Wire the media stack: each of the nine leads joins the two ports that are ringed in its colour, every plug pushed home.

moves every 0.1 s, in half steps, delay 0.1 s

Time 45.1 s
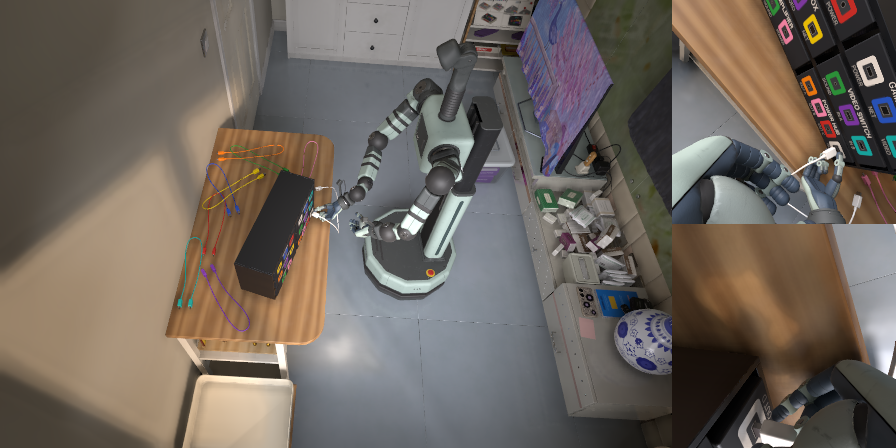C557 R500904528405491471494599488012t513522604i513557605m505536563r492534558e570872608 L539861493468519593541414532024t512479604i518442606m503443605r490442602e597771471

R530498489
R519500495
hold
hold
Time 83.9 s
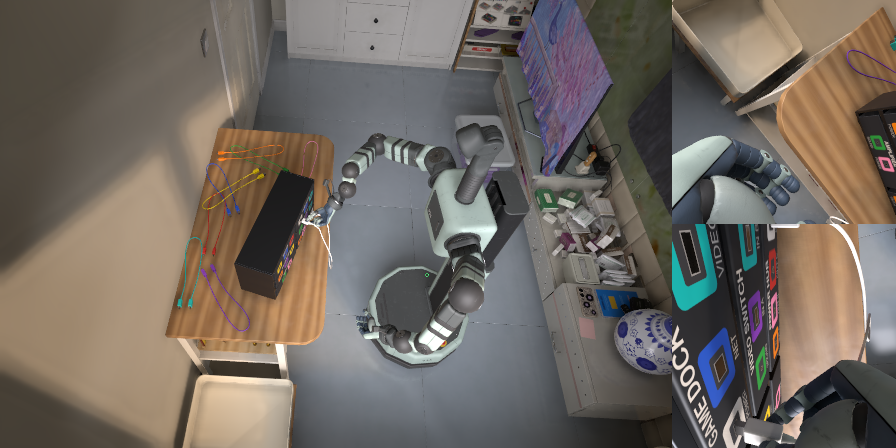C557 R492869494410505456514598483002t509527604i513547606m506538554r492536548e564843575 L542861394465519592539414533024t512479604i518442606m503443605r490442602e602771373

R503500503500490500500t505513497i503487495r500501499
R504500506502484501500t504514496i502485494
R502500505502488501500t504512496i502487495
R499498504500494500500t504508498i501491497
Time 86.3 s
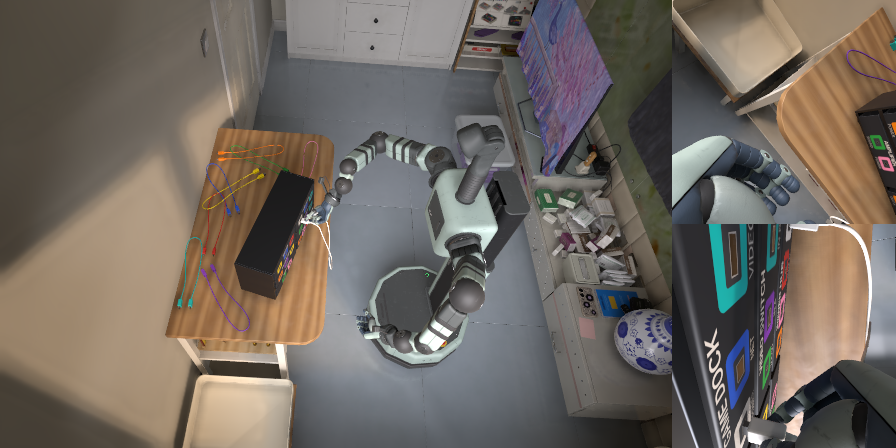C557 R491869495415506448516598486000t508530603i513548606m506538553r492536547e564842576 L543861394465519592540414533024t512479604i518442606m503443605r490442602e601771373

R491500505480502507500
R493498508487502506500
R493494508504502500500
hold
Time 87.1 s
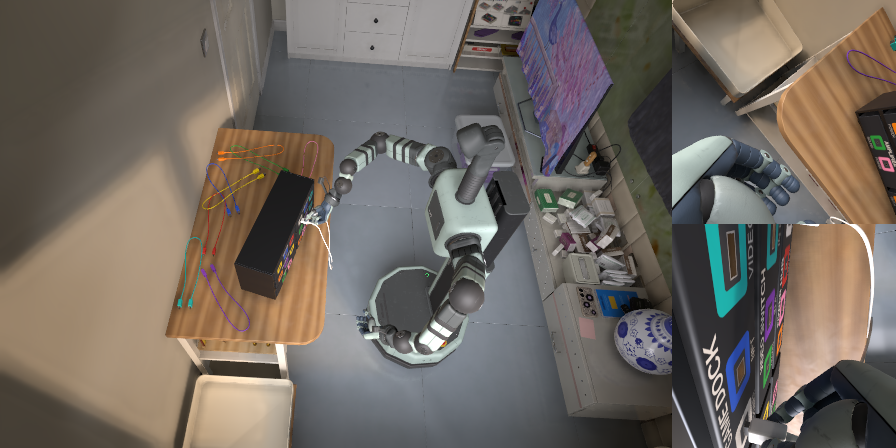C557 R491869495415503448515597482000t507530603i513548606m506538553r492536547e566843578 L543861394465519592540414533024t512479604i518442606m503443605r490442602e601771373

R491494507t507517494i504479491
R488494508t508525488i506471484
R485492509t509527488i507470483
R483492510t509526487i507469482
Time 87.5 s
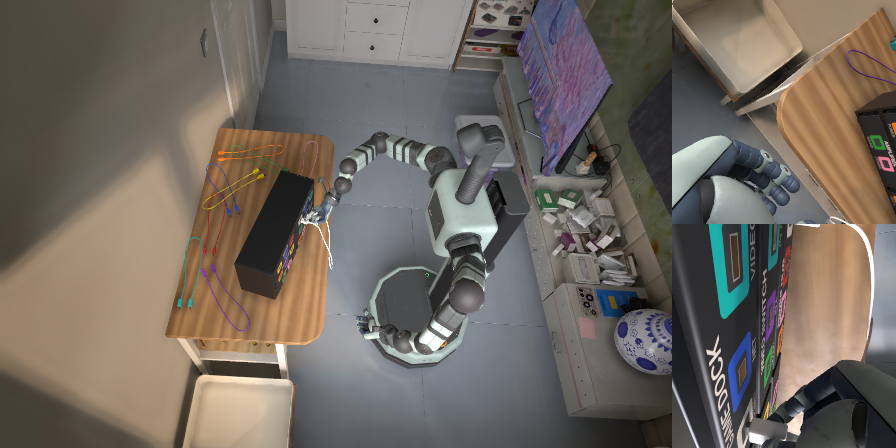C557 R490869496415503448515597482000t507531603i513548606m506538553r492536547e566843578 L543861394465519592540414533024t512479604i518442606m503443605r490442602e601771373

R485490509501502503500
R485490509
R485490509506504500500
R487490510509504499500
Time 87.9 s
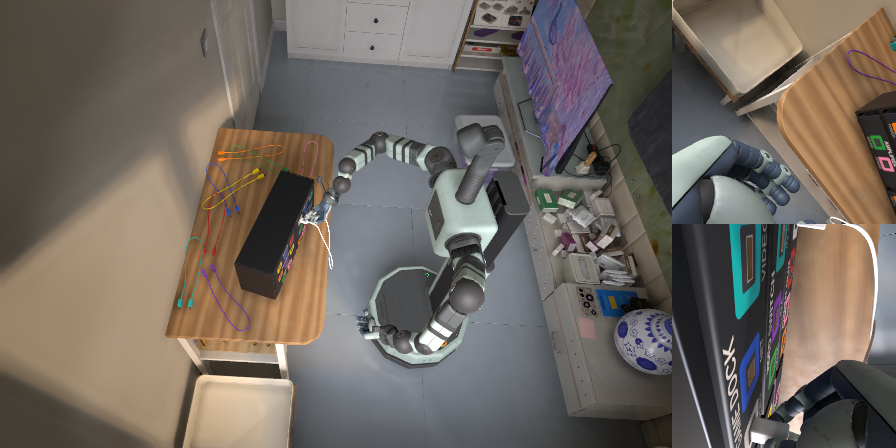C557 R489869496415504447515597483000t506532602i513548606m506538553r492536547e565843577 L543861394465519592540414533024t512479604i518442606m503443605r490442602e601771373

R488492508494502504500
R488494508479502509500
R487494510489504506500
R487490510506504500500
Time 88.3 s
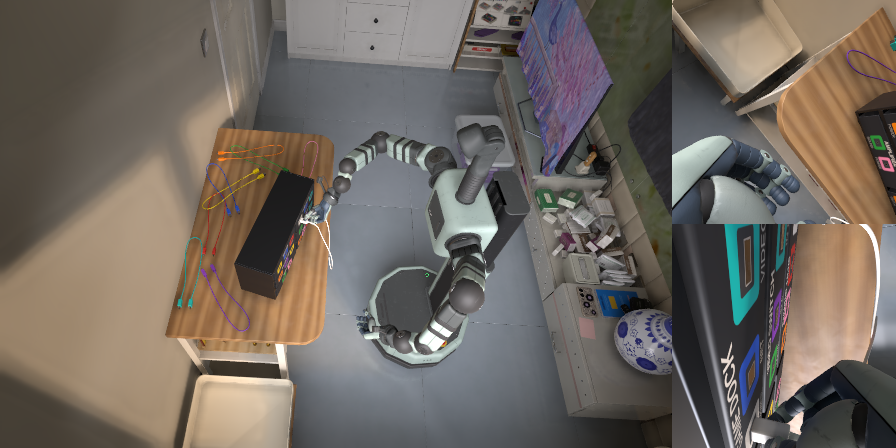C557 R489869496415500447514597478000t506532602i513549606m506538553r492536547e567843578 L543861394465519592540414533024t512479604i518442606m503443605r490442602e601771373

hold
hold
hold
R494496504
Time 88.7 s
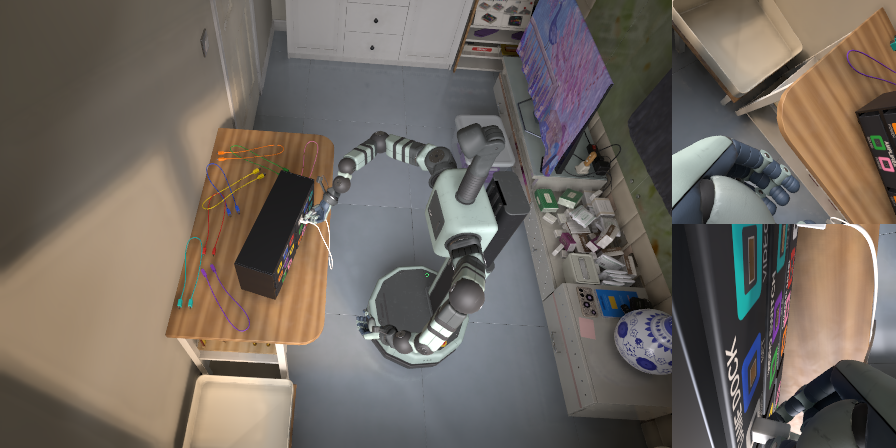C557 R489869496415504447516597482000t505532602i513549606m506538553r492536547e565842577 L543861394465519592540414533024t512479604i518442606m503443605r490442602e601771373

R499500502
R504502500
R505502498
R507502499
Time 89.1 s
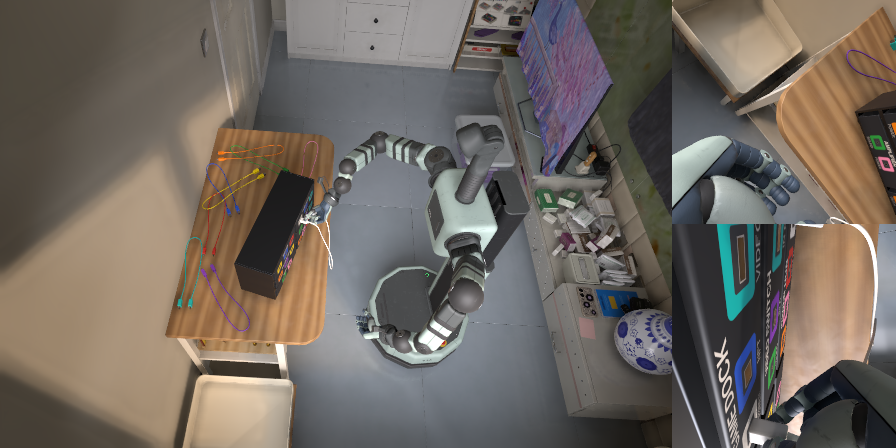C557 R490869496414503448514597482000t507531603i513547606m506538553r492536547e566843577 L542861394465519592539414533024t512479604i518442606m503443605r490442602e601771373

R509500499
Rt508525490i505473486r500501500
Rt508526488i506472484
Rt509528487i506469482
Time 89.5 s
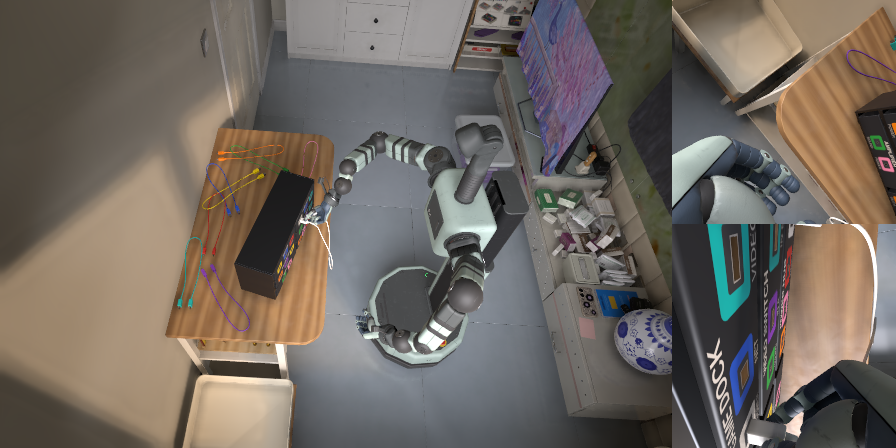C557 R490869496414503449514597481000t507530603i514547606m506538553r492536547e566843578 L542861394465519592539414533024t512479604i518442606m503443605r490442602e601770373

hold
Ri506470483
Rt508521492i504478489m500500502r500499502
Rt506505499i500496497m500499506r500499504
Rt506493501i499509499m499500507r500497506
Rt506492501i499511500m500499504r500499505
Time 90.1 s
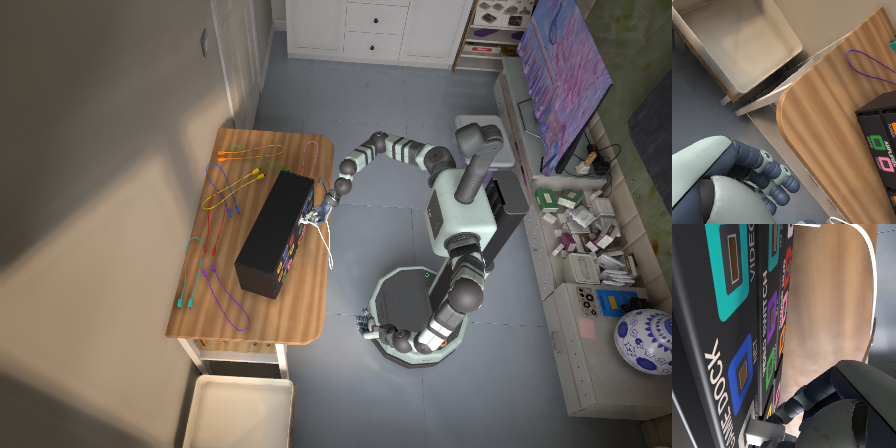C557 R490869496414503449514597481001t508529604i514547605m506537557r492536549e566843578 L542861394465519592539414533024t512479604i518442606m503443605r490442602e602770373

Rt505492501i499511500m500500502r500499505
Ri499506500m500500502
R502500501t500499500i500501500
hold
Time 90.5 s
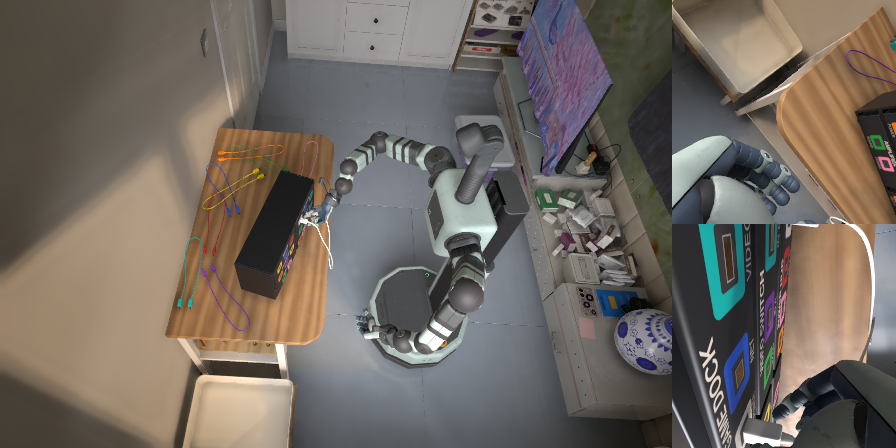C557 R490869496414503449514597482014t514521605i513558605m506537560r492534555e566843578 L542861394465519592539414533024t512479604i518442606m503443605r490442602e601770373

R504498501t499501500m500500501
R509498504m500500501e504506501
R519494507e508504507
R530490510e512498513
R543480515501498503500
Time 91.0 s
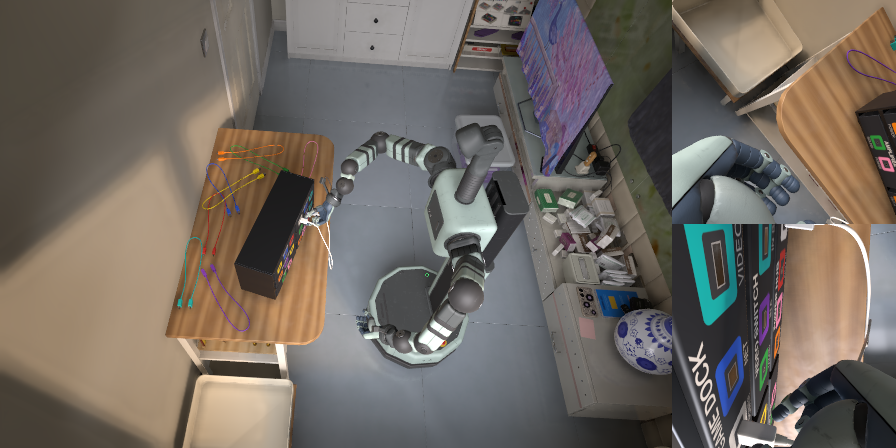C557 R492869496414503449514597482013t513521605i513557605m505537562r492534555e567844579 L542861394465519592539414533024t512479604i518442606m503443605r490442602e602771373

R553474524503496503500
R547462532510492506500
R535452542516488513500e527450539
R515442554522480520500
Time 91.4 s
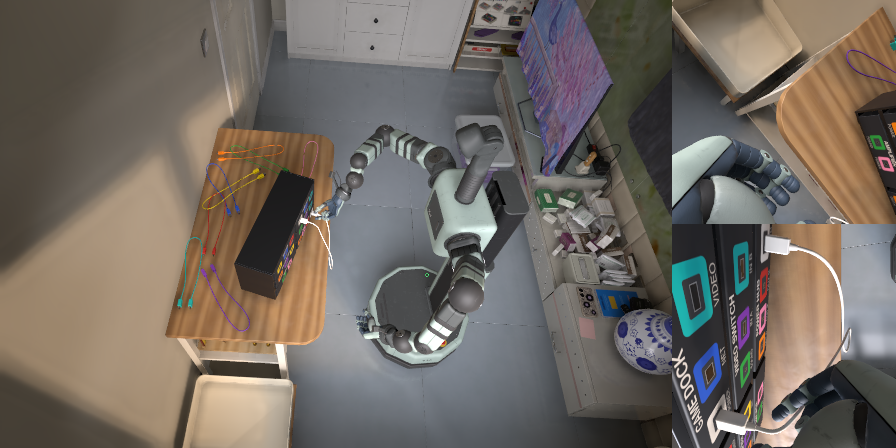C557 R502864501416502446512598486013t513522605i513557605m505537562r492534555e572839585 L542861394465519592540414533024t512479604i518442606m503443605r490442602e602771373

R499438562530474523500
R489440565533472526500
R483446569536470528500
R483456569536470528500
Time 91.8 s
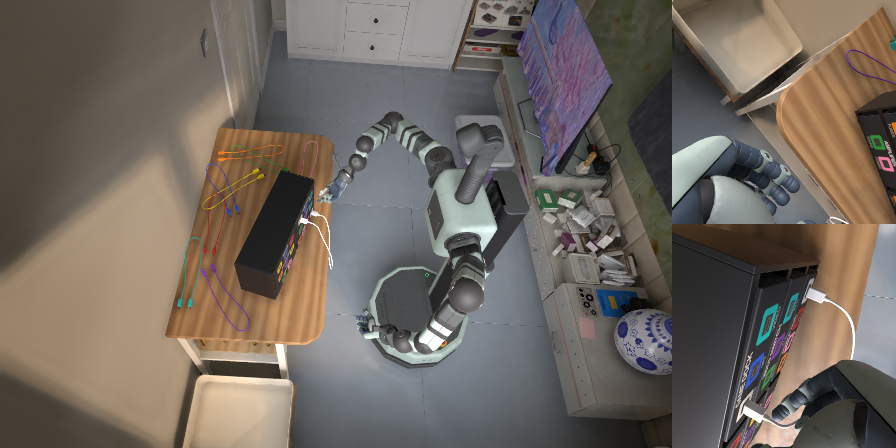C557 R503851513426502433496600507013t513522605i513557605m505537562r492534555e580828593 L542861394465519592539414533024t512479604i518442606m503443605r490442602e602771373

R484464567536470529500
R484476567536470529500
R486486568536470529500
R486498568536468529500
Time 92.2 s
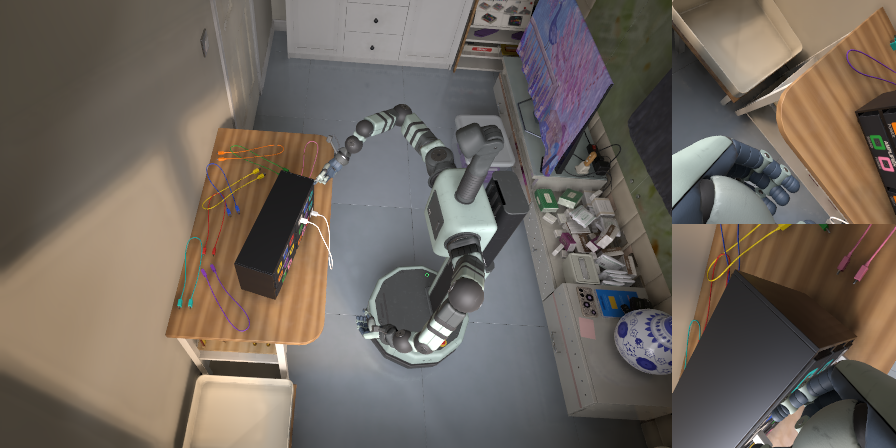C557 R499843529444509418468589532013t513522605i513557605m505537562r492534555e589822599 L542861394465519592539414533024t512479604i518442606m503443605r490442602e602771373

R484510567536468529500
R484522567536470529500
R486532566536470528500
R487546564538470528500
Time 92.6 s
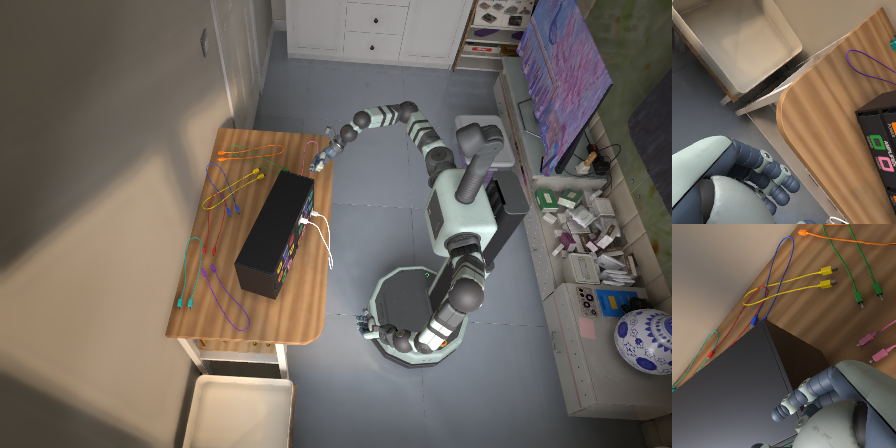C557 R496846542459520411445572542013t513522605i513557605m505537562r492534555e593821600 L542861394465519591539414533024t512479604i518442606m503443605r490442602e602771373

R485556563536470529500
R485570563536470529500
R488580562536470529500
R489590560534472527500
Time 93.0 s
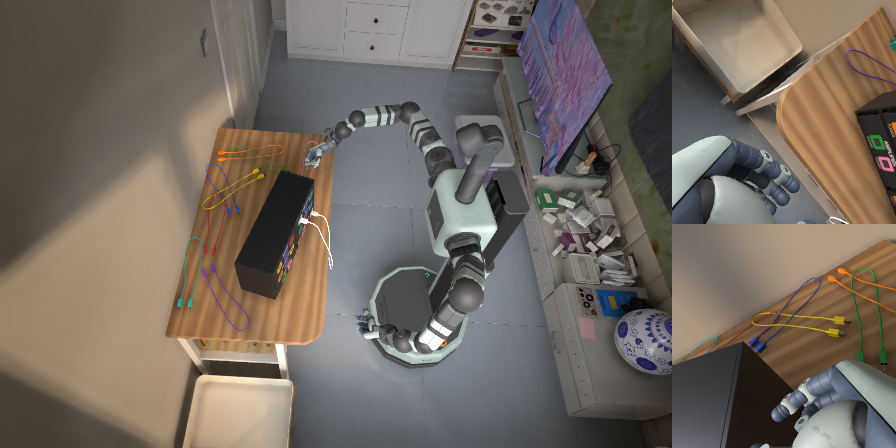C557 R493861558474540412420542542013t513522605i513557605m505537562r492534555e594823600 L542861394465519591539414533024t512479604i518442606m503443605r490442602e602771373

R488596558534474527500
R489600554531474525500
R491602548530476523500
R494596543526480521500
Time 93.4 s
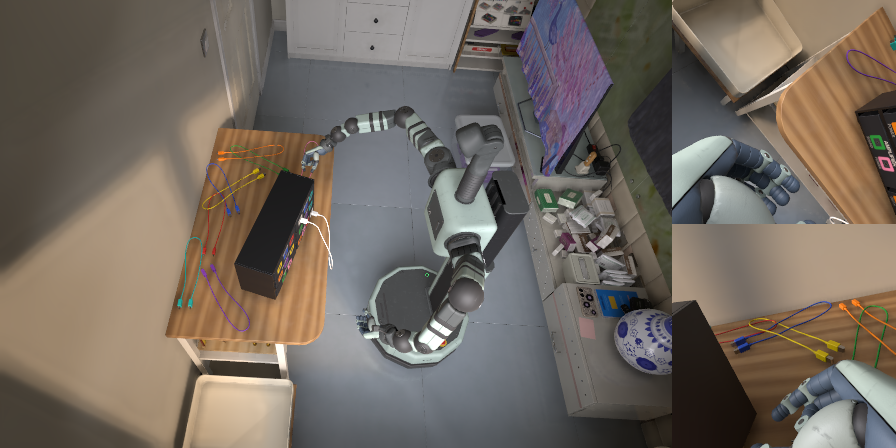C557 R490883571482556419406516532013t513522605i513557605m505537562r492534555e588830597 L542861394465519591539414533024t512479604i518442606m503443605r490442602e602771373

R495580535521484517500
R497558523514488512500
R499534513508494507500
R500516506506498502500
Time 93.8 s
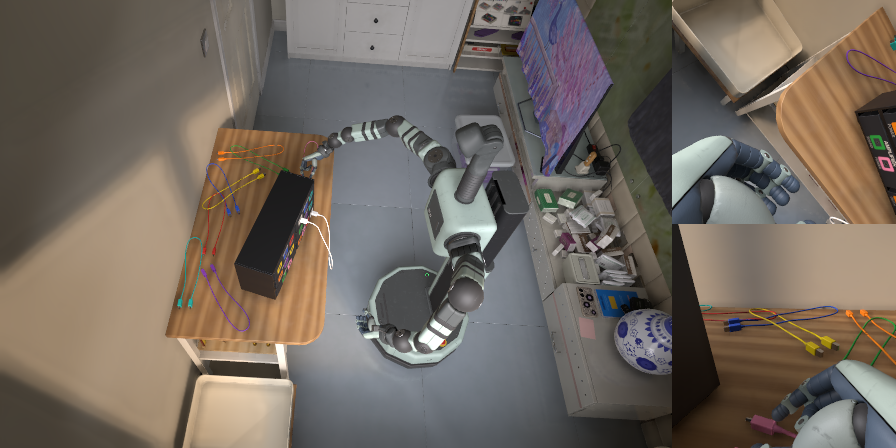C557 R489899577484564425403502522013t513522605i513557605m505537562r492534555e583836594 L542861394465519591539414533024t512479604i518442606m503443605r490442602e602771373

R500502500502500501500
hold
R503498499
hold
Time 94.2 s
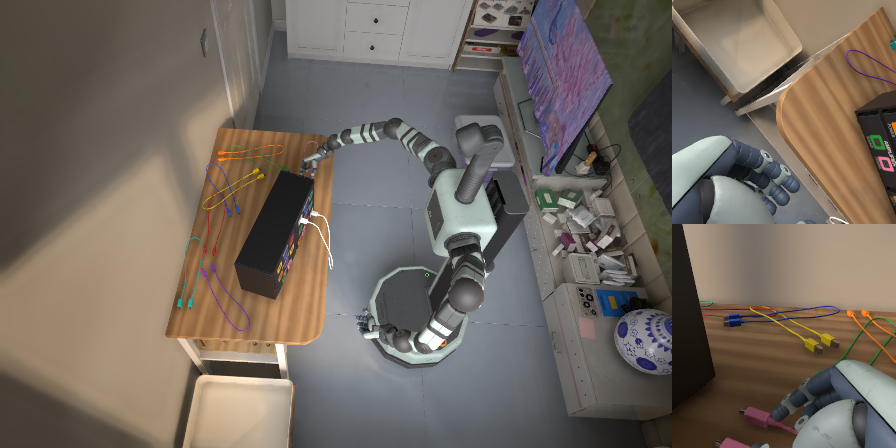C557 R489901578484566426402500522013t513522605i513557605m505537562r492534555e582838593 L542861394465519591539414533024t512479604i518442606m503443605r490442602e602771373

hold
R499504491
R499510482
R497520471500502500500
R496528468e494524487
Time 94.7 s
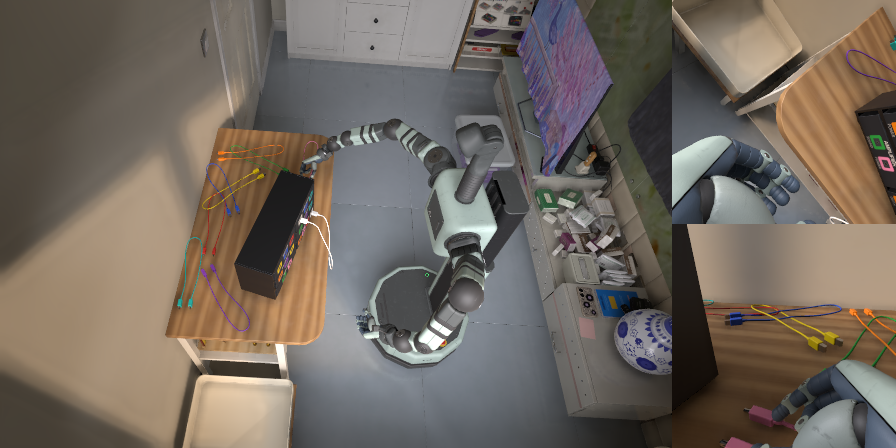C557 R488903576484566426402500522013t513522605i513557605m505537562r492534555e582838592 L542861394465519591539414533024t512479604i518442606m503443605r490442602e602771373

R498530478
R502530490
R502522494
R503516499
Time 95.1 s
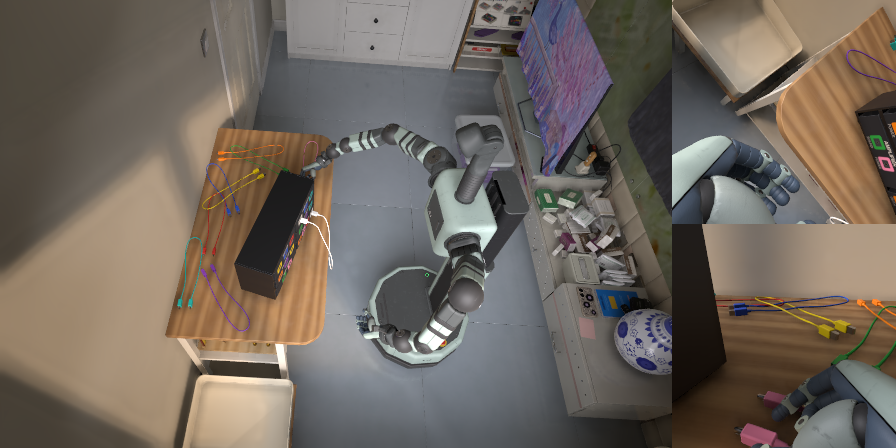C557 R487910571483566426403500522013t513522605i513557605m505537562r492534555e581843590 L542861394465519591539414533024t512479604i518442606m503443605r490442602e602771373

R503510499
R502506501
hold
Ri499500500
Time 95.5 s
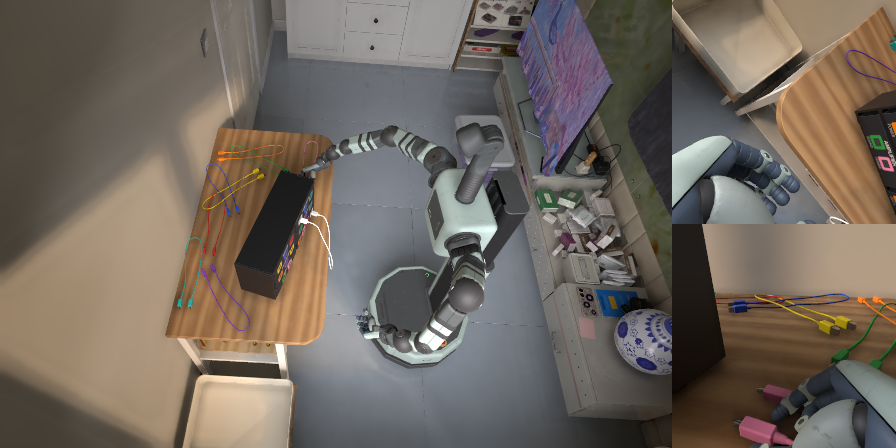C557 R487911572483565426403500522013t514521605i513557605m505537562r492534555e580845588 L543861394465519592540414533024t512479604i518442606m503443605r490442602e602771373

hold
Rt498500500
hold
Ri499501500
Rt498503499i499499500
R505502498t499506500i500496500
R506500496
Ri501495500
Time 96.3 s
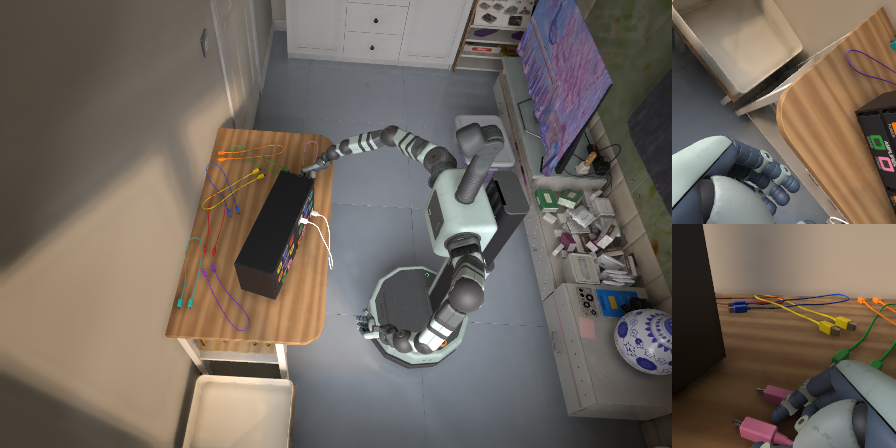C557 R487911571483566426403500523010t513524605i513555605m505537562r492534555e580845588 L542861394465519592539414533024t512479604i518442606m503443605r490442602e601771373

Rt499505500i500495500
Rt499505500i500495500
Rt499506500i500495500
Rt499502500i500497500
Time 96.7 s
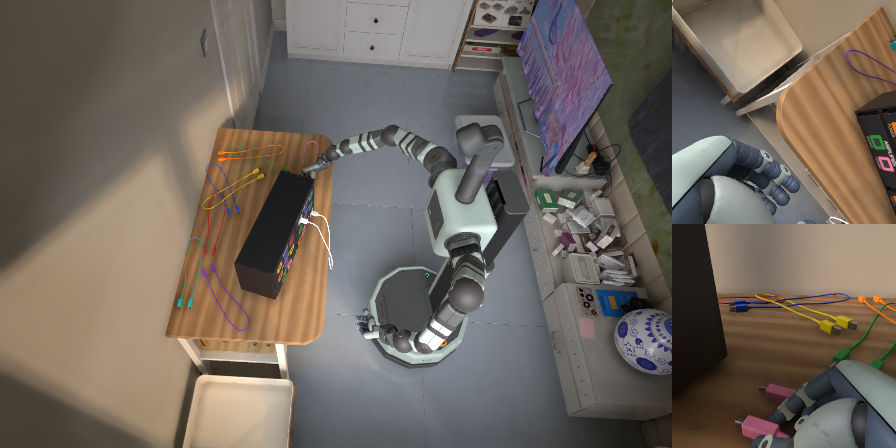C557 R487911571483566426403500523003t513528605i513551606m505537562r492534555e580844589 L542861394465519592539414533024t512479604i518442606m503443605r490442602e601771373

Rt500507498i501493498
Rt500513495i502488495m500500497r500500498
Rt501517493i503485493
R502498501r500500498
R502494501t501517494i503485494m500500497r500500498
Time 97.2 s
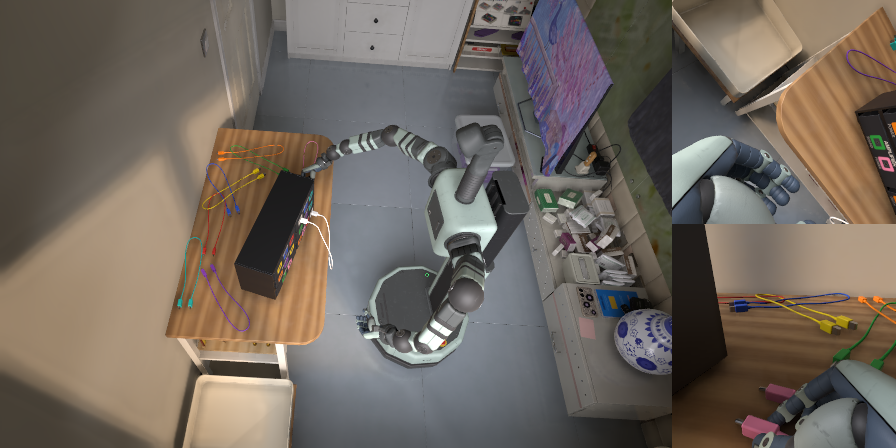C557 R487911571483566426403500522001t514529605i513549605m505537560r492534554e580844589 L542861394465519591539414533024t512479604i518442606m503443605r490442602e601771373

R502482501t500514495i502486495r500500498
R503470499t500509497i501491497m500500497r500500498
R501460498t500507498i500492498r500500498
R501452498m500500498r500500498
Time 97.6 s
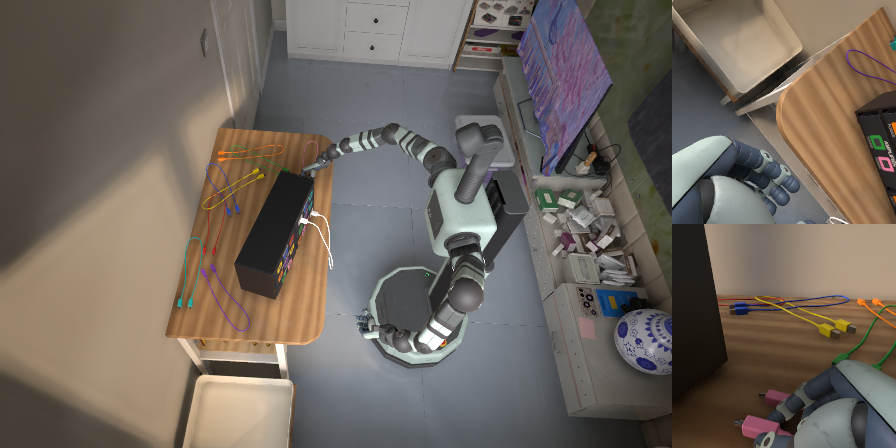C557 R488908571483566427403500523001t513530604i514550605m505537557r492534551e581842590 L542861394465519591539414533024t512479604i518442606m503443605r490442602e602771373

R503460499m500500498r500500498
R502472501t501508498r500501498
hold
hold
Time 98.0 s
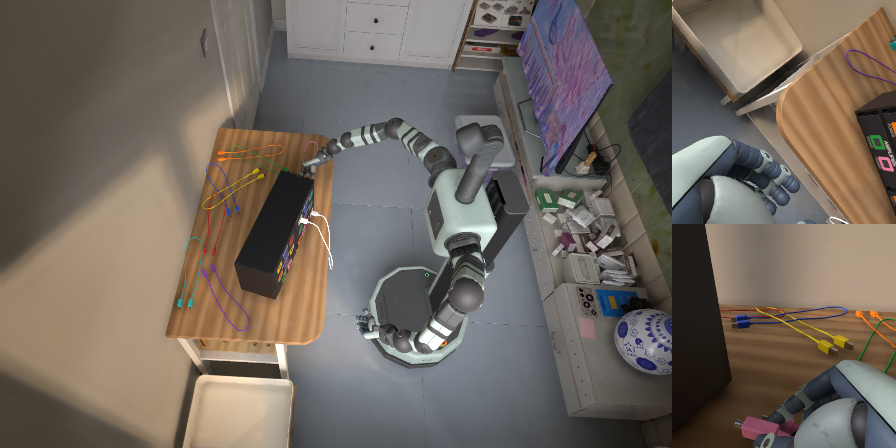C557 R488900571483566427403500523001t513529605i513550606m506537555r492534549e583837593 L542861394465519591539414533024t512479604i518442606m503443605r490442602e602771373

R501498498
hold
R503498497500502500500
R509496495499506497500
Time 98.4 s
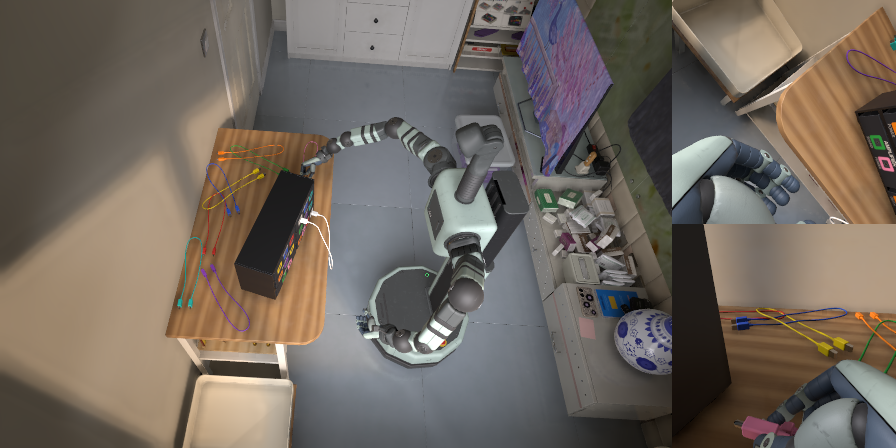C557 R487900571483566426403500523001t513529605i513550606m506537555r492535548e583837593 L542861394465519591539414533024t512479604i518442606m503443605r490442602e602771373

R515494489497510492500
R527490481493518486500
R535486471490526481500
R545484464488534476500
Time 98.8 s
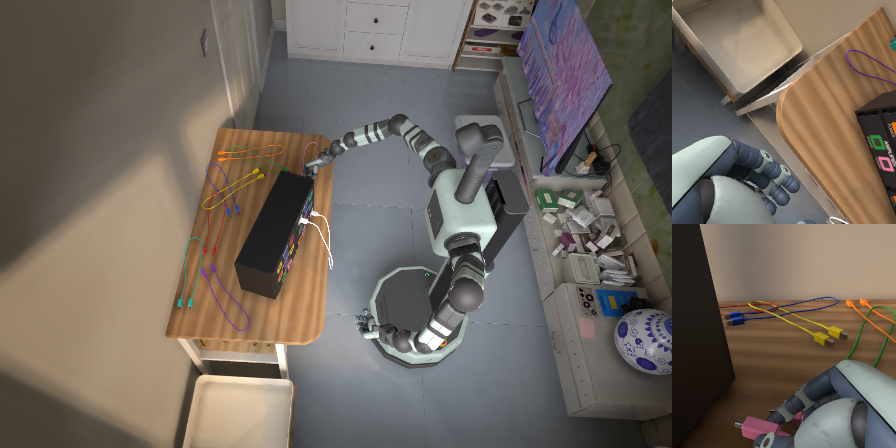C557 R492898567479564426407511536001t513530605i513550606m506537554r492535548e589833597 L542861394465519591539414533024t512479604i518442606m503443605r490442602e602771373

R550482457485538472500
R550480451482538471500
R547480448479538472500
R543480442478540474500
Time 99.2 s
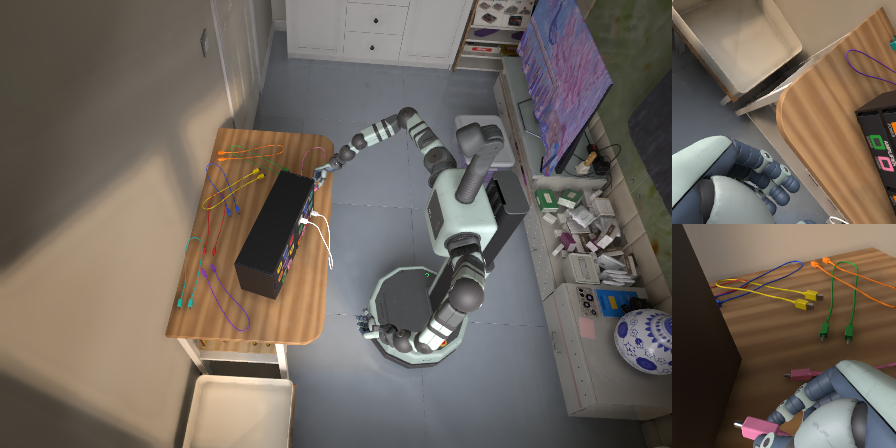C557 R501895558472560425423532554001t513530605i513550606m506537554r492535548e595829600 L543861394465519592539414533024t512479604i518442606m503443605r490442602e602771373

R539478436477540476500
R535478430477540478500t502508497
R531480424474542479500e473516487
R524482419473542481500e460526482
